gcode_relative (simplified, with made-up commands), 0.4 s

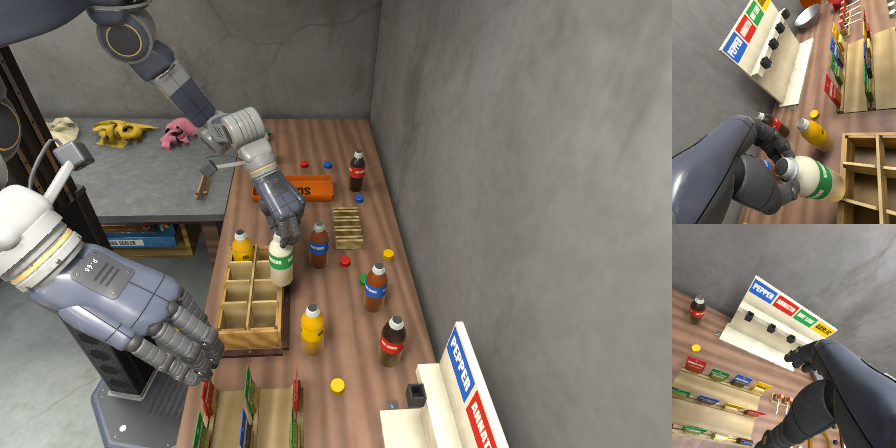R 430 -412 450, 0 0 -100, 100 0 0, 96, tips 15 -12 123, 21 106 124, 4 106 125, -13 107 122, -28 104 102. L 455 -20 246, 5 1 -100, -76 65 -3, 21, tips 15 -27 124, 24 -64 125, 6 -63 125, -10 -42 56, -22 -42 51. Base. Camera 636 -624 834, -8 75 -66, 99 14 4

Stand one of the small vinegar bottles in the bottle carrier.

T2 G91 G1 X-79.3 Y-29.8 Z2.6 A0.2 B-1.2 C1.8 S6.1
